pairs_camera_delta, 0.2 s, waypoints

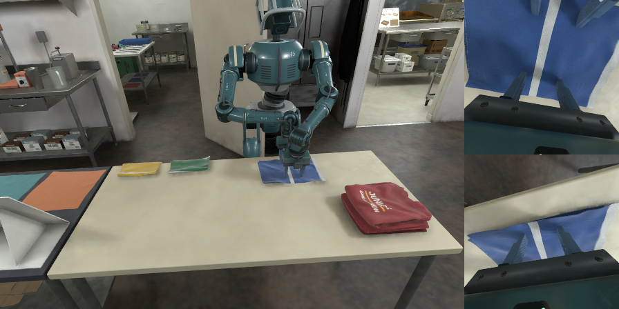R 273 29 1256, 6 92 38, 100 -6 0, 60. L 273 89 1159, 5 75 66, 100 -6 -1, 58. Base. Camera 1524, -5 -85 -53

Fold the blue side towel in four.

R: position x=+1 y=+6 z=+2 rotation rx=+0.5 ry=-0.6 rz=-0.3 grip=-3 | L: position x=+0 y=+5 z=+5 rotation rx=-0.1 ry=-0.3 rz=-0.2 | base forward=+0 left=-1 turn_left=+0.0
